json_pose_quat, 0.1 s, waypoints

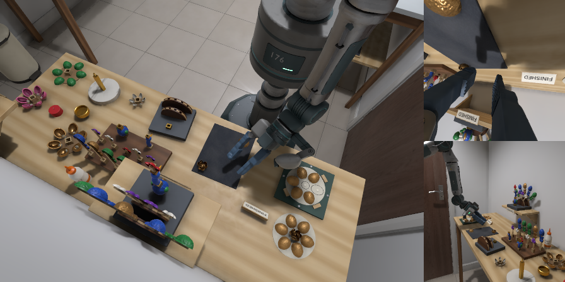R 621 55 58, 70 -32 -64, 44 90 4, 37. Base. Camera 872 79 699, -40 -20 -89, -49 87 3
{"arm": {"position": [0.621, 0.055, 0.058], "rotation": [0.419, 0.211, 0.880, -0.079], "gripper": 0.037}, "base": [0.000, 0.000, 0.000]}

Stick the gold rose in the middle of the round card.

{"arm": {"position": [0.648, -0.009, 0.057], "rotation": [0.424, 0.194, 0.882, -0.071]}, "base": [0.000, 0.001, 0.000]}
